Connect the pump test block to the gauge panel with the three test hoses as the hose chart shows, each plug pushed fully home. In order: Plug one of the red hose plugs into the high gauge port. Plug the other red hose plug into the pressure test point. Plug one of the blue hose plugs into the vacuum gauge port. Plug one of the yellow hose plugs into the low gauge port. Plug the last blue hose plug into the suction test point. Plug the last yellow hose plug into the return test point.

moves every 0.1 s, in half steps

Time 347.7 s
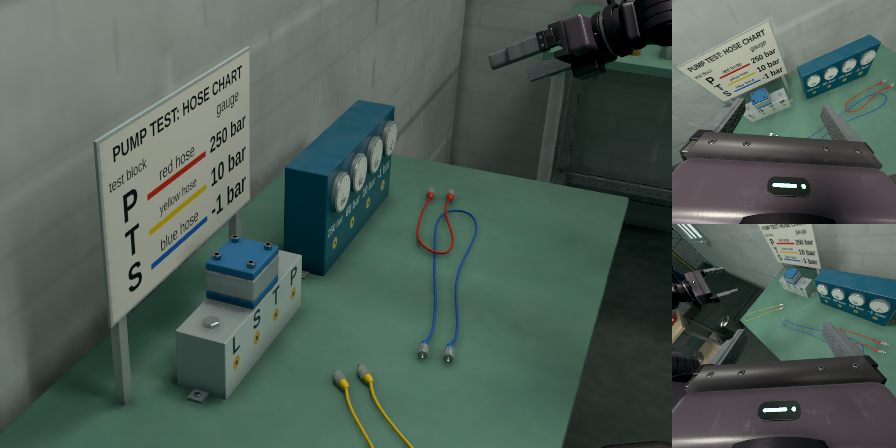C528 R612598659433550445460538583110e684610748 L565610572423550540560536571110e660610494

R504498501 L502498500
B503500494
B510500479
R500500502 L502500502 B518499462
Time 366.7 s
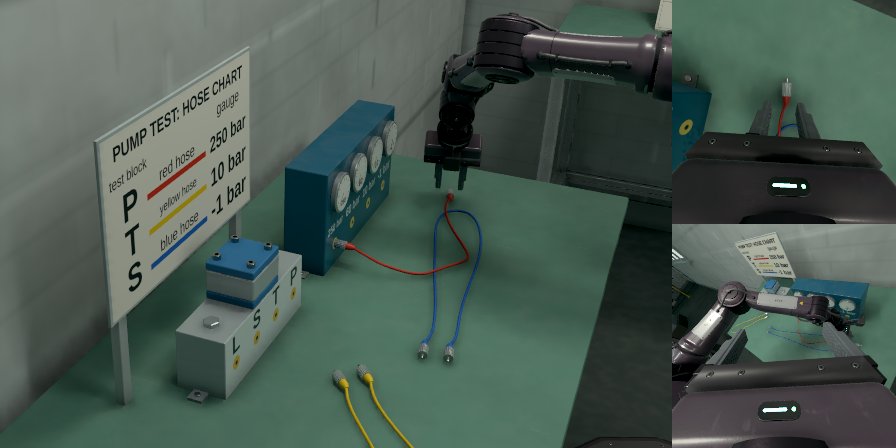C528 R610598676425550456474538589110e695610753 L569717701506593536599499486035e572615610

L508540527
L504528513
L502514502
hold
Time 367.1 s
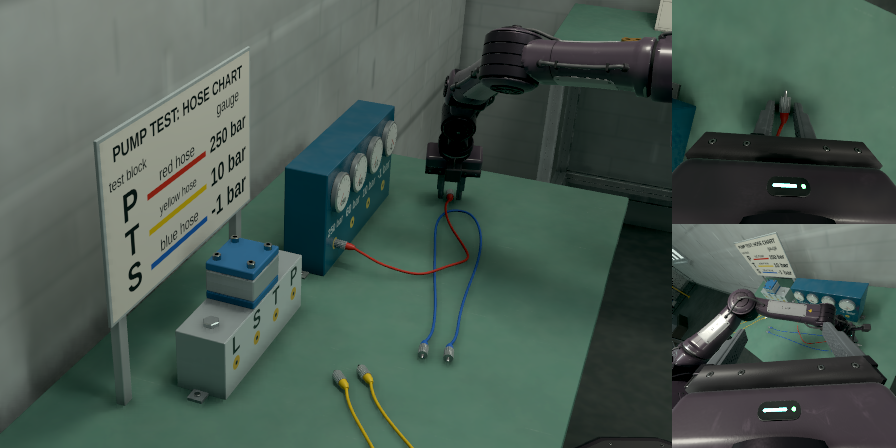C528 R610598676425550456474538589110e695610753 L570724706505593537599500488027e575621615

hold
L500496498500500500474
hold
L502498498
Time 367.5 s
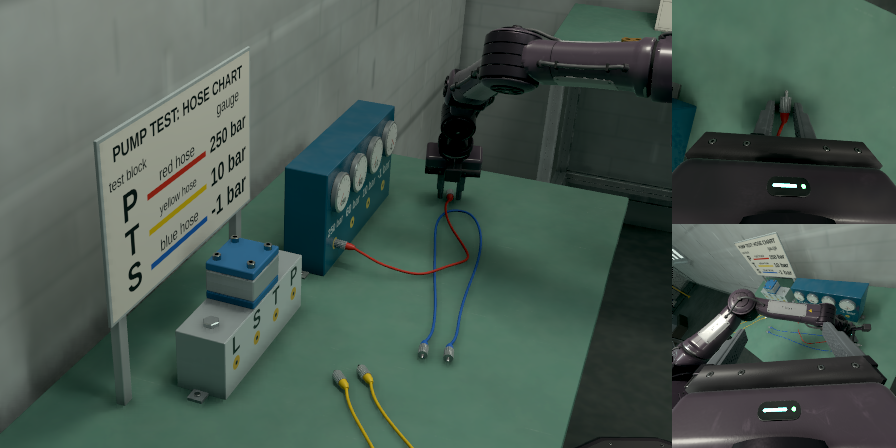C528 R610598676425550456474538589110e695610753 L570724706505593537599500488027e575620615

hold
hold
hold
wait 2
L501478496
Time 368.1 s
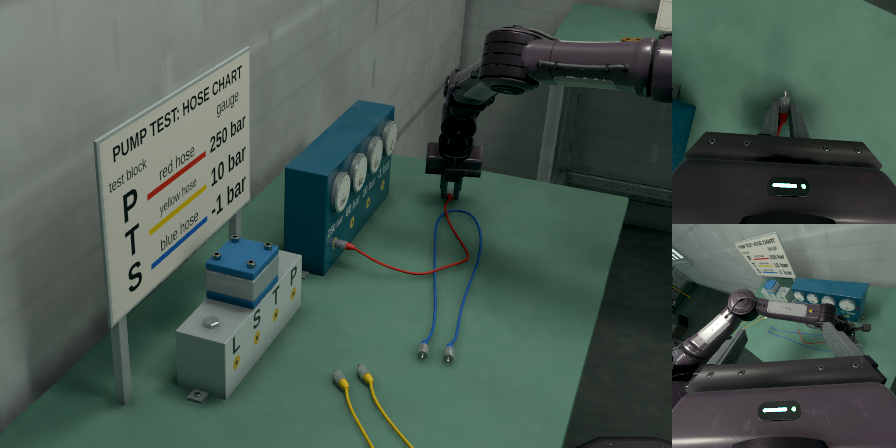C528 R610598676425550456474538589110e695610753 L570724706505593537599500488014e575621615

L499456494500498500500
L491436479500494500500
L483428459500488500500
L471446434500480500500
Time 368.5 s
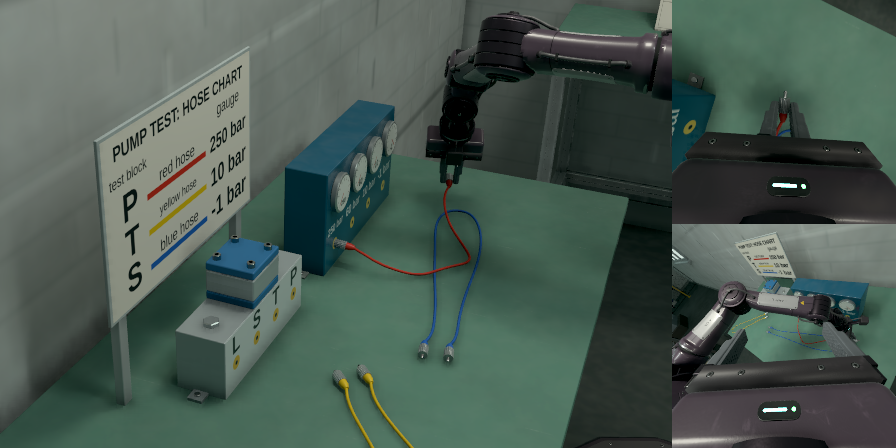C528 R610598676425550456473538588110e695610753 L568711702502593537600500493016e571613608

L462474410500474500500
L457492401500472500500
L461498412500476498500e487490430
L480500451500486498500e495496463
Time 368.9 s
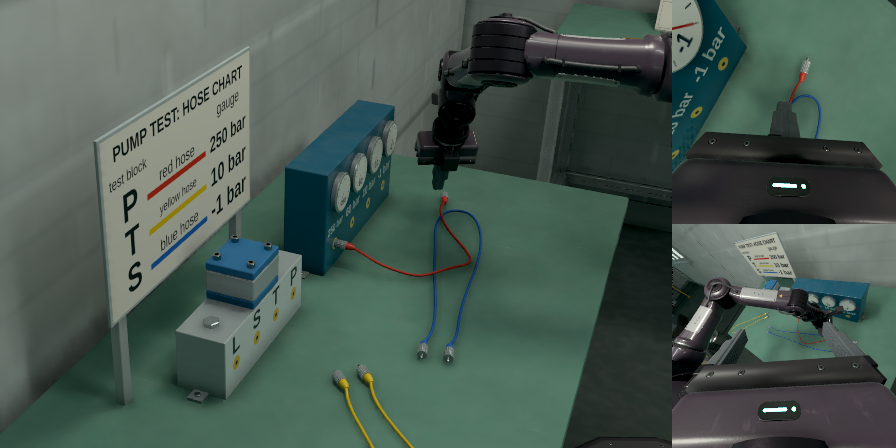C528 R610598676425550456473538589110e695610753 L559708682495593537599500513000e566609590

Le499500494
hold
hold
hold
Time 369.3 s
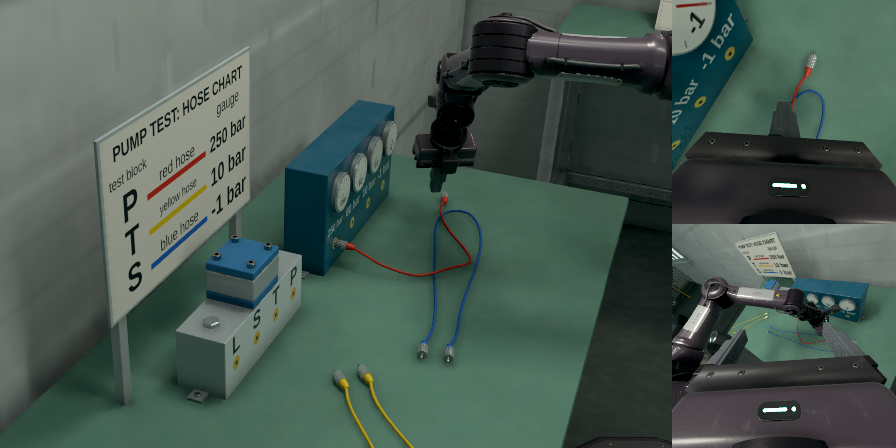C528 R610598676425550456473538589110e695610753 L558708681495593537599499515000e566609588

hold
L507500507500506500534
L514504518500512500500
R502500498 L520506531500520500500
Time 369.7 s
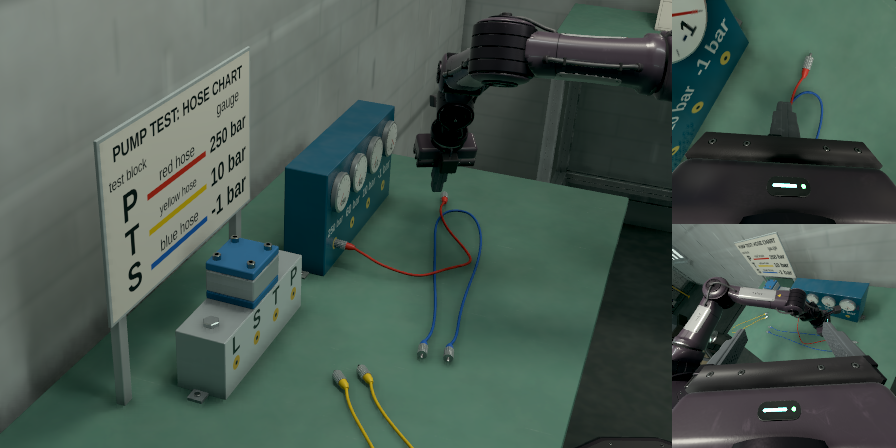C528 R610598676425550456474538589110e695610753 L560709683497593537599499511000e566609591

L525508540502526500500
L525508540502526500500
L522506533500522502500
L517504524500516502500
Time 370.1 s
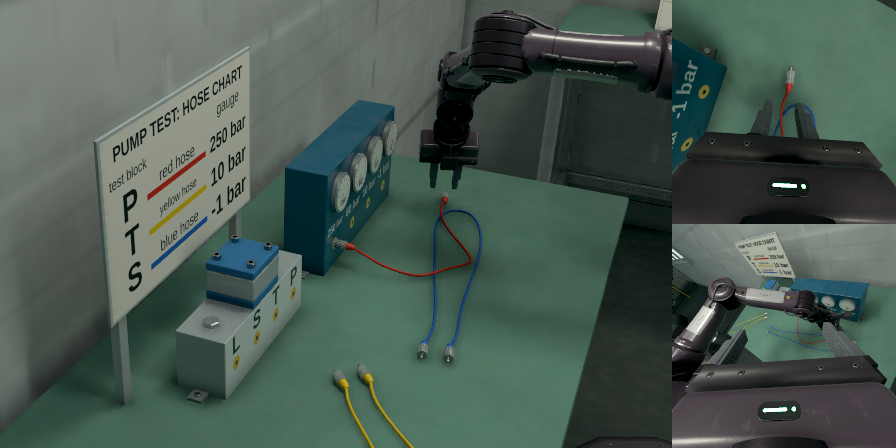C528 R610598676425550456474538589110e695610753 L564711692503593537600500492034e568610599

L512502514502510500500
L505500505
L502498500500502500500
hold
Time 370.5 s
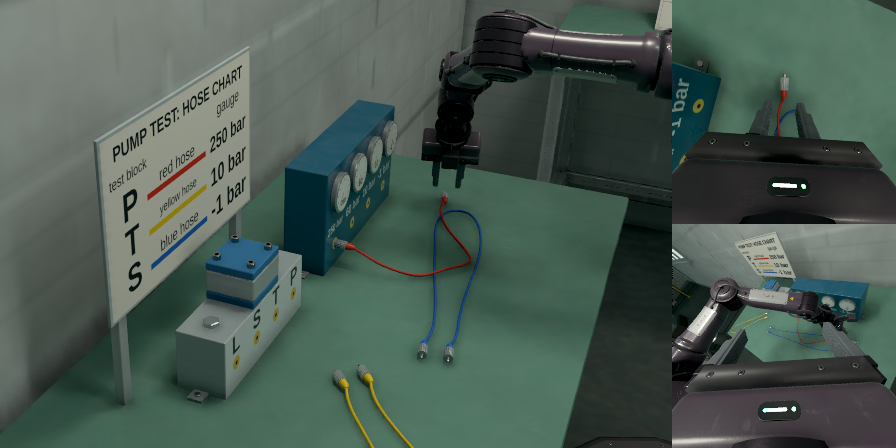C528 R610598676425550456474538589110e695610753 L566711694505593538599500487034e569611602

hold
hold
L503512508500498500492
L503526523500496500500
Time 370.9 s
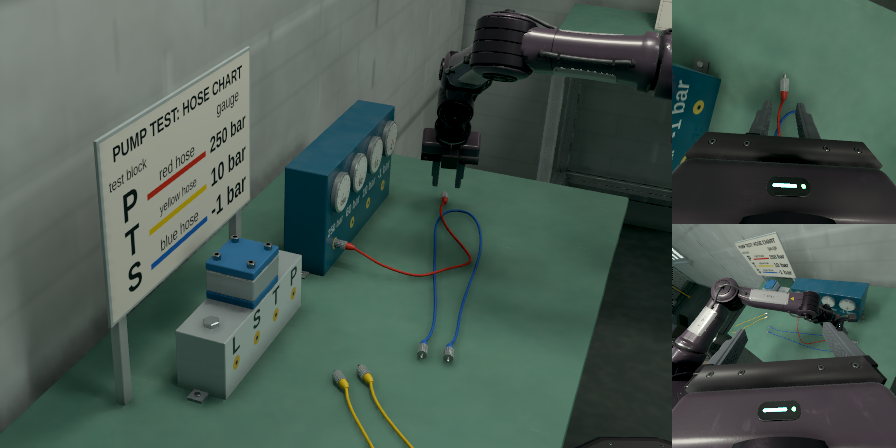C528 R610598676425550456473538589110e695610753 L566711694505593537599500487034e569612603

L506540531500494500500
L506546533
L505542523502498500500
L502528512502498500500
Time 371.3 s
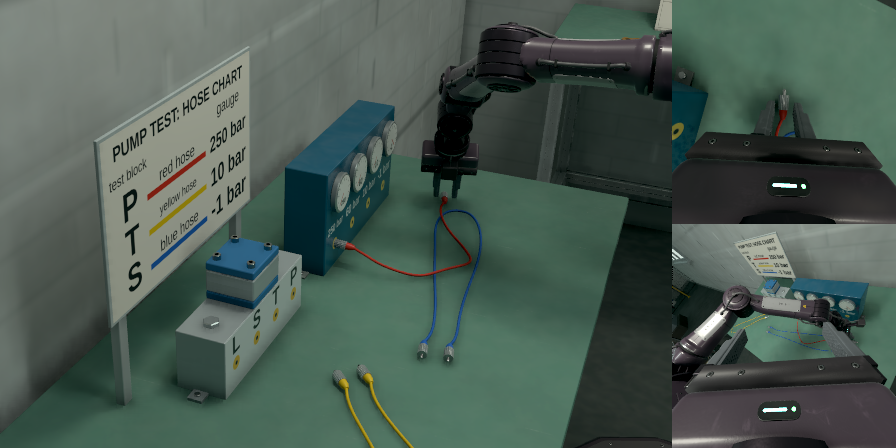C528 R610598676425550456474538589110e695610753 L567722702504593538600500490026e573619611

L500512502
hold
L501498496
L500498498500500500474
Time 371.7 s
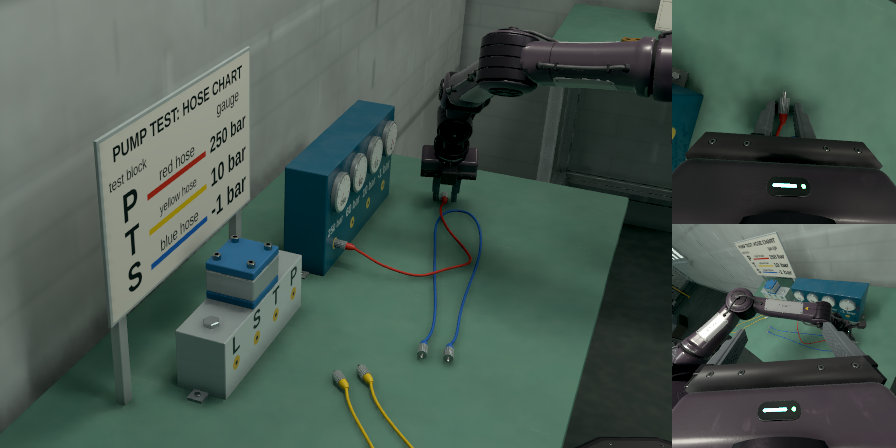C528 R610598676425550456474538589110e695610753 L567724703504592538600500491026e574620612

L500498498
hold
hold
hold
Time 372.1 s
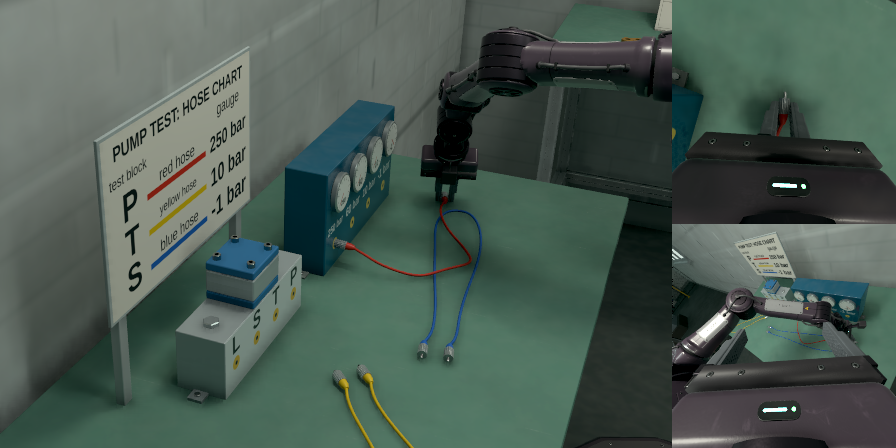C528 R610598676425550456474538589110e695610753 L567724703504593538600500491016e574620612

hold
hold
hold
L500480498
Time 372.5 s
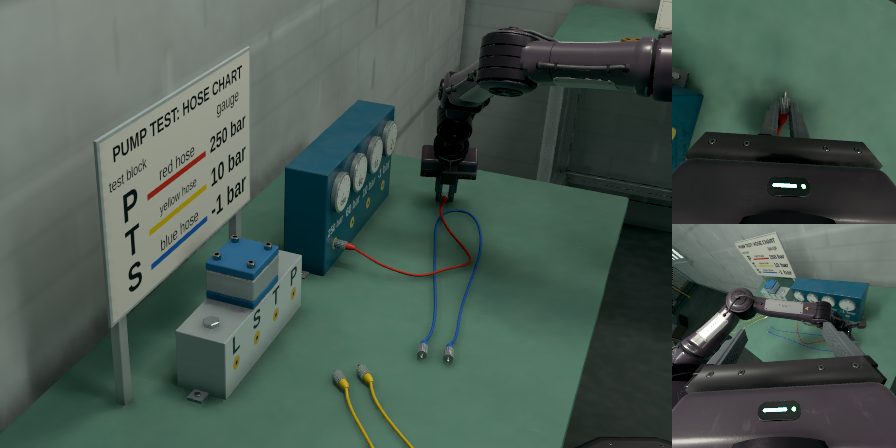C528 R610598676425550456474538589110e695610753 L567724703504593538600500491015e574620612

L501458494
L494436481500494500500
L485428462500488500500
L473446434500482500500
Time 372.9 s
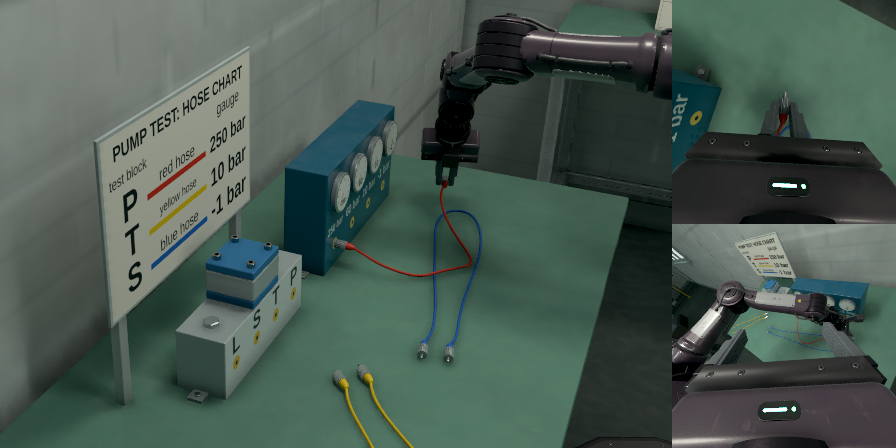C528 R610598676425550456473538588110e695610753 L565711699502593538600500495014e570613605

L463474412500476500500
L458492404500472500500e481486417
L456496403500470500500
L458498404500470500500
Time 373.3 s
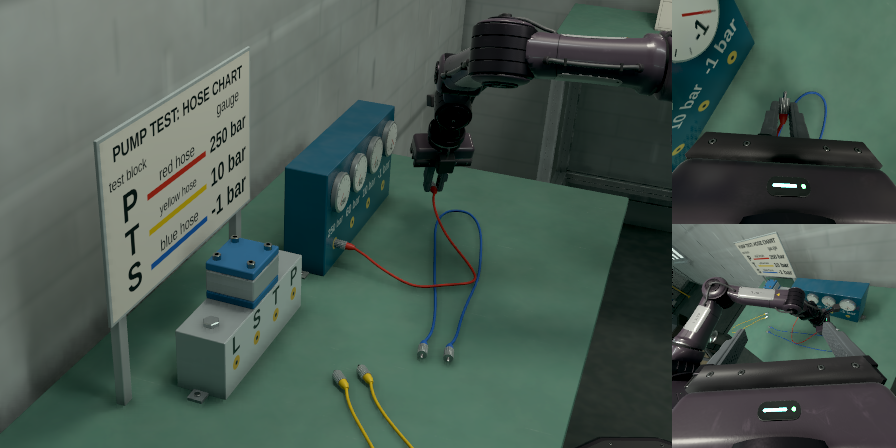C528 R610598676425550456473538589110e695610753 L556708679494592538599500516014e566609586

L459500402500470500500
L459500400500470500500
L459500400500472500500
L459500402500472500500
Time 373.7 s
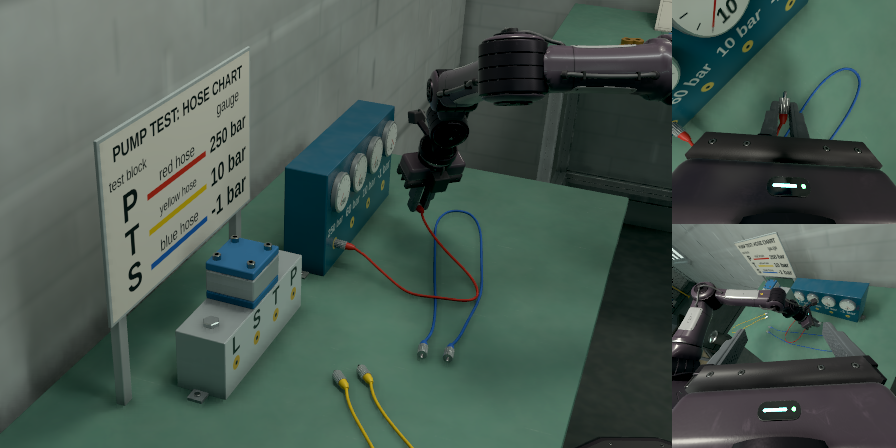C528 R610598676425550456473538589110e695610753 L546708657485592536593500538014e567609567

L458500404498470500500e517496434
L459500402498470500500e518494438
L459498402500472500500e523496436
L458498404500472500500
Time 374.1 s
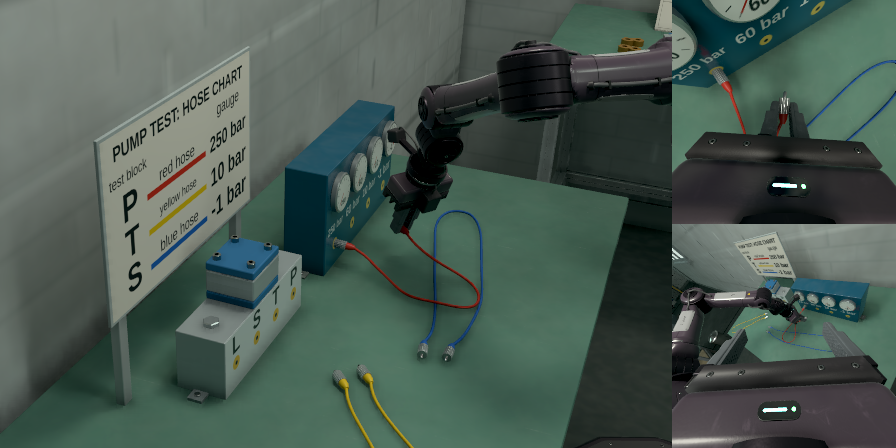C528 R610598676425550456473538589110e695610753 L537708636478592531582500558014e571608551

L459500402500470500500
L459498402500470500500
L459498402500470500500
L459498402498470502500
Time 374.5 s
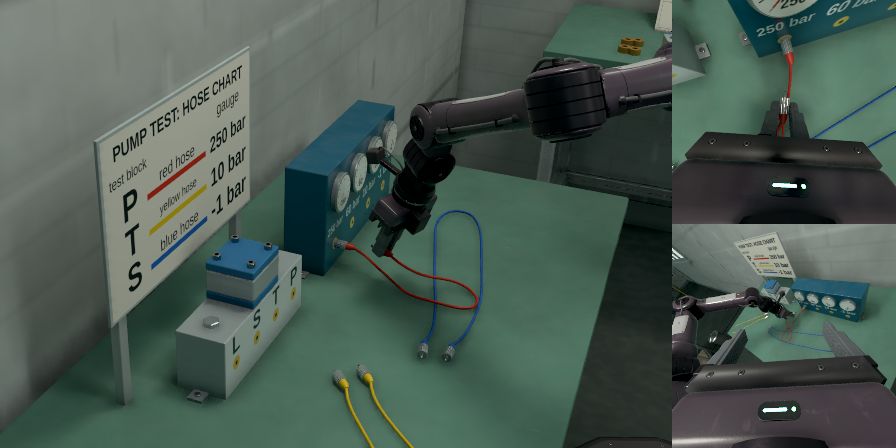C528 R610598676425550456473538589110e695610753 L527708614472592526566499575014e579609537

L461500402498470502500
L461500402500470500500e526498471
L460500404500472500500
L458502410500474500500
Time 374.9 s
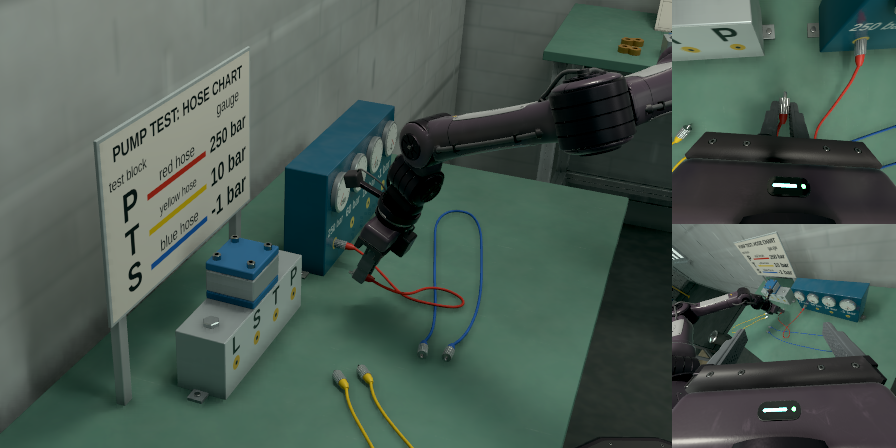C528 R610598676425550456474538589110e695610753 L518708592467592518548500588014e585609529

L458510422500476500500
L463520457498484502500
L469528490
L475520507500498500500
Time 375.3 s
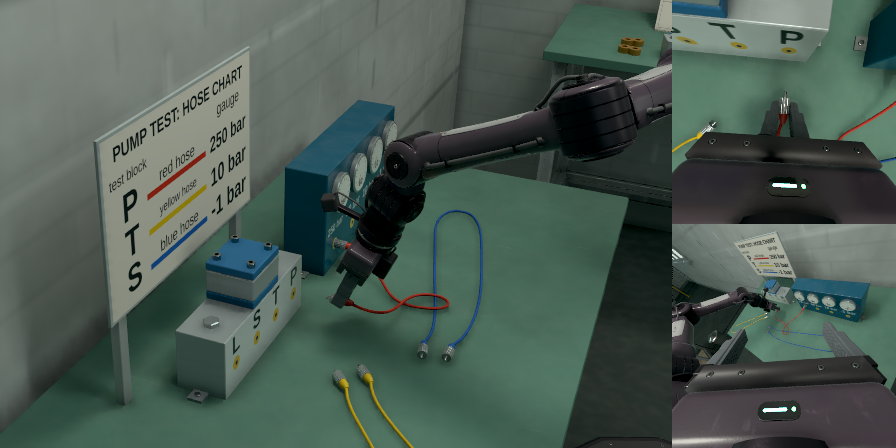C528 R610598675425550456474538589110e695610753 L509713582465593513537501593014e584611531

L483508510
L487498508
L489496505
L494498503
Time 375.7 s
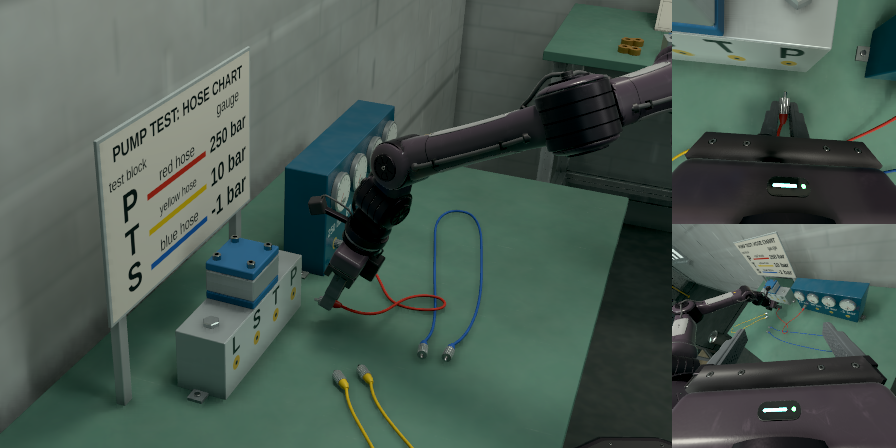C528 R610598676425550456474538589110e695610753 L505714583465593514536500593014e581611534

L500498502
hold
hold
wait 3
L504498503
